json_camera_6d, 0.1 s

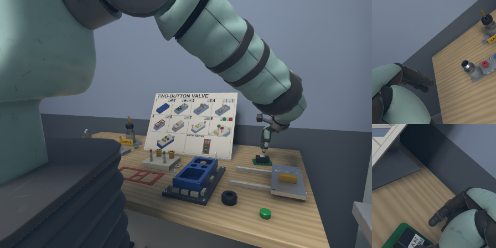R 299 92 773, -19 95 24, 20 -21 96, 19, tips 13 17 104, 13 61 105, 5 37 62. L -608 -144 736, 3 98 21, -10 21 -97, 81, tips 13 10 103, 18 -89 104, 3 -90 105. Base. Camera 321, -3 -98 -21
{"right": {"position": [0.299, 0.092, 0.773], "rotation": [-0.961, -0.230, 0.150, 0.199, -0.206, 0.958], "gripper": 0.019, "thumb": [0.013, 0.017, 0.104], "index": [0.013, 0.061, 0.105], "middle": [0.005, 0.037, 0.062]}, "left": {"position": [-0.608, -0.144, 0.736], "rotation": [0.994, -0.011, -0.106, -0.101, 0.209, -0.973], "gripper": 0.081, "thumb": [0.013, 0.010, 0.103], "index": [0.018, -0.089, 0.104], "middle": [0.003, -0.090, 0.105]}, "base": [0.000, 0.000, 0.000]}

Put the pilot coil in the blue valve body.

{"right": {"position": [0.299, 0.099, 0.774], "rotation": [-0.961, -0.232, 0.148, 0.199, -0.213, 0.957], "gripper": 0.020, "thumb": [0.013, 0.017, 0.104], "index": [0.013, 0.063, 0.105], "middle": [0.005, 0.037, 0.063]}, "left": {"position": [-0.608, -0.144, 0.736], "rotation": [0.994, -0.011, -0.106, -0.101, 0.210, -0.972], "gripper": 0.081, "thumb": [0.013, 0.010, 0.103], "index": [0.018, -0.089, 0.104], "middle": [0.003, -0.090, 0.105]}, "base": [0.000, 0.000, 0.000]}
